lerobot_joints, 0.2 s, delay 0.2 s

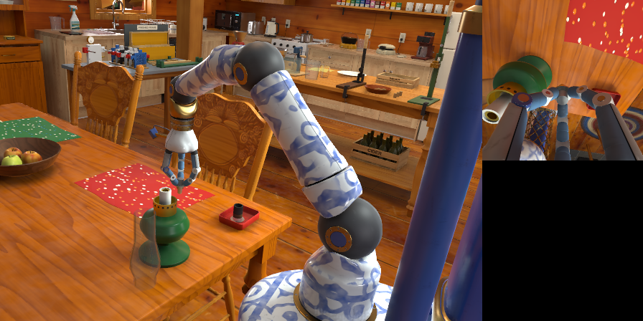R joints 8 37 -21 81 14 64 85, 555 -197 171, 1 0 -100, -45 -89 0, 19, tips 0 -16 147, 15 9 147, -16 9 147. Torso joints 498. Base. Camera -32 684 654, 39 -84 -37, -89 -45 8
{"j1.pos": 8.1, "j2.pos": 37.2, "j3.pos": -21.0, "j4.pos": 81.2, "j5.pos": 14.3, "j6.pos": 63.8, "j7.pos": 85.4, "grip.pos": 13, "thumb_x.pos": 0.0, "thumb_y.pos": -15.6, "thumb_z.pos": 146.6, "index_x.pos": 15.2, "index_y.pos": 9.0, "index_z.pos": 147.2, "middle_x.pos": -16.1, "middle_y.pos": 9.1, "middle_z.pos": 147.1, "t1.pos": 498.4, "forward.pos": 0.0, "left.pos": 0.0, "turn_left.pos": 0.0}

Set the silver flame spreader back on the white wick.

{"j1.pos": 3.2, "j2.pos": 25.9, "j3.pos": -15.4, "j4.pos": 84.5, "j5.pos": 7.3, "j6.pos": 70.7, "j7.pos": 66.9, "grip.pos": 3, "thumb_x.pos": 0.0, "thumb_y.pos": -6.6, "thumb_z.pos": 142.6, "index_x.pos": 3.2, "index_y.pos": 2.0, "index_z.pos": 140.2, "middle_x.pos": -5.1, "middle_y.pos": 3.1, "middle_z.pos": 141.1, "t1.pos": 498.3, "forward.pos": 0.2, "left.pos": -0.1, "turn_left.pos": 0.0}
